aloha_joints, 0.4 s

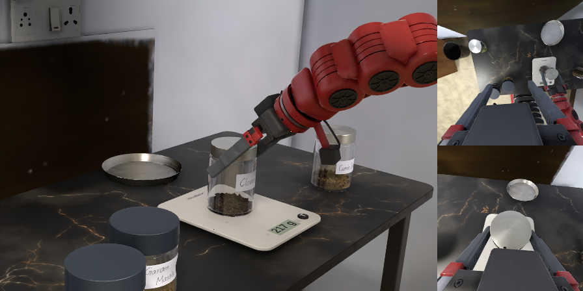R joints -42 -1 26 25 15 -22 57, 618 -73 840, 70 0 -71, 0 -100 0, 80. L joints 33 35 -21 3 11 -37 12, 696 172 1147, 0 0 -100, 0 -100 0, 80. Torso joints 783. Camera 38 737 1180, 57 -76 -30, -79 -61 6
[0.572, 0.613, -0.368, 0.046, 0.193, -0.649, 0.218, 1.00, -0.725, -0.023, 0.450, 0.441, 0.266, -0.380, 1.003, 1.00, 0.783]

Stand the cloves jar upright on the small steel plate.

[0.571, 0.613, -0.367, 0.046, 0.193, -0.649, 0.217, 1.00, -0.732, -0.024, 0.446, 0.438, 0.248, -0.375, 1.010, 0.70, 0.783]
